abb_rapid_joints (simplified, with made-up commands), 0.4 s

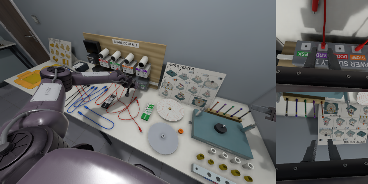R joints 43 96 -36 119 -42 -3 102, 554 -361 315, 76 20 -61, -26 97 0, 26. L joints 83 53 -106 85 -31 -21 113, 676 295 94, 66 -1 -75, 3 100 0, 25. Torso joints 746. Base. Head 24 46. Camera 129 32 658, 63 28 -72, 41 -91 0
T_ROB_R: MoveAbsJ [42.7,95.9,-36.5,118.6,-42.1,-3.4,101.5], v10, fine, tool0;
T_ROB_R: g_MoveTo 26.3;
T_ROB_L: MoveAbsJ [83.5,52.8,-106.2,84.8,-31.0,-21.5,112.6], v10, fine, tool0;
T_ROB_L: g_MoveTo 24.9;
Set_torso [746.3];
Set_base [0.0,0.0,0.0];
Set_head [23.9,46.1];

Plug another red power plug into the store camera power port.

T_ROB_R: MoveAbsJ [42.7,96.0,-36.5,118.6,-42.1,-3.4,101.5], v10, fine, tool0;
T_ROB_L: MoveAbsJ [83.4,52.8,-106.2,84.9,-31.0,-21.5,112.7], v10, fine, tool0;
T_ROB_L: g_MoveTo 0.0;
Set_base [0.1,0.0,0.0];
